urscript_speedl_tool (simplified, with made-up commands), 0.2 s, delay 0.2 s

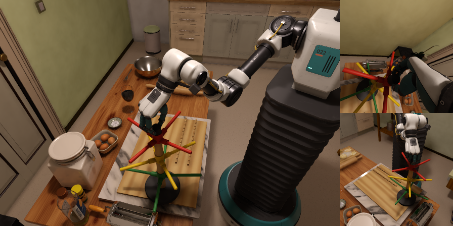R -62 538 502, 0 100 0, -79 0 -61, 20, tips 9 28 124, 26 62 125, 6 63 124, -10 40 58, -21 41 53. Base. Camera 1712, -2 69 73, 100 3 0

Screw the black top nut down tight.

speedl(in_tool([-0.001, -0.001, 0.004, -0.01, -0.02, 1.57]), a=5)
rq_move(243)
set_thumb([0.002, 0.005, -0.005])
set_index([0.000, 0.000, 0.000])
set_middle([0.000, 0.000, 0.000])
set_ring([-0.005, 0.002, -0.005])
set_little([0.000, 0.000, 0.000])
set_base([0.000, 0.000, 0.00])
